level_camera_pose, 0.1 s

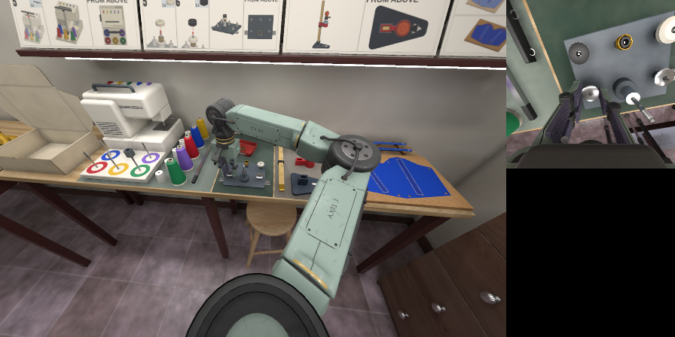R -93 472 475, 0 100 0, 94 0 -33, 28. Camera 513, 0 69 72, 100 0 0
R477618369500600500594500467028

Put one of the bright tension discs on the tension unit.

R477616369500600500595500469000
